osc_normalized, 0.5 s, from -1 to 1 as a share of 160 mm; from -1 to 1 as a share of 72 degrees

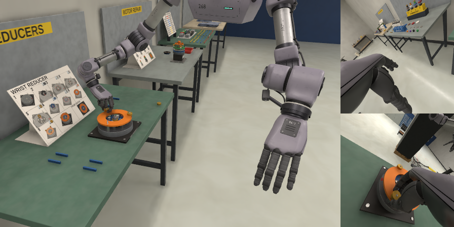R 338 -457 96, -1 0 -100, -14 99 0, 21, tips 15 28 125, 22 64 126, 5 64 126, -11 40 66, -27 38 59. L 593 425 300, 0 0 -100, -100 0 0, 96, tips 15 12 123, 26 -105 124, 5 -106 125, -16 -106 122, -40 -102 103. Base. Camera 1125 490 692, -73 -50 -46, -57 82 3

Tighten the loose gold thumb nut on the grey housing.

[0.002, 0.003, -0.004, -0.001, 0.000, -0.783, 0.89, 0.000, 0.017, -0.005, 0.000, -0.008, -0.003, 0.000, -0.016, -0.006, 0.000, 0.002, -0.031, 0.001, -0.001, -0.027, 0.000, 0.000, 0.000, 0.000, 0.000, 0.000, -1.00, 0.000, 0.000, 0.000, 0.000, 0.000, 0.000, 0.000, 0.000, 0.000, 0.000, 0.000, 0.000, 0.000, 0.000, 0.000, 0.000, 0.000, 0.000]
